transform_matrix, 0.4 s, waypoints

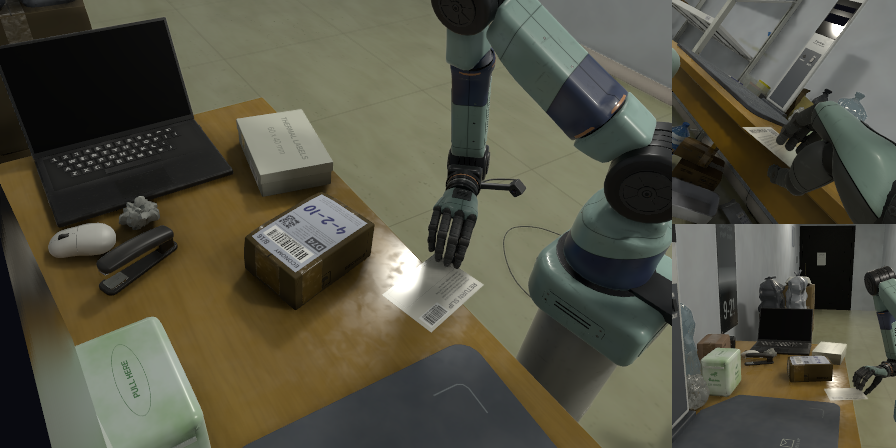R 200 181 7, -39 62 -68, -36 58 73, 27, tips 15 26 124, 21 68 125, 4 68 125, -13 69 121, -28 71 109. Camera -165 808 712, 54 -50 -67, -65 -76 4
matrix: -0.845 -0.364 -0.392 0.200 -0.535 0.576 0.618 0.181 0.001 0.732 -0.681 0.007; gripper: 0.027; thumb: 0.015 0.026 0.124; index: 0.021 0.068 0.125; middle: 0.004 0.068 0.125; ring: -0.013 0.069 0.121; little: -0.028 0.071 0.109

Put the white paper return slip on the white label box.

matrix: -0.845 -0.342 -0.411 0.194 -0.535 0.545 0.646 0.198 0.003 0.766 -0.643 0.003; gripper: 0.028; thumb: 0.015 0.025 0.125; middle: 0.004 0.069 0.126; ring: -0.013 0.068 0.121
